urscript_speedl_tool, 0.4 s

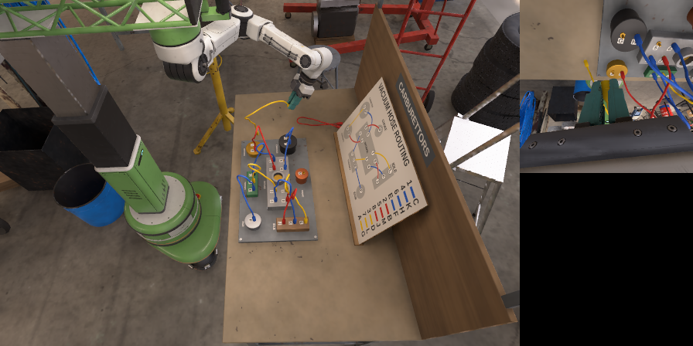R 73 902 929, -46 88 -14, 30 1 -95, 12. Base. Camera 1125, -5 84 55, 100 7 0

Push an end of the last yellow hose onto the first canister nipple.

speedl(in_tool([0.042, 0.069, 0.121, 0.04, -0.62, 0.09]), a=5)
rq_move(255)
set_base([0.000, 0.000, 0.000])
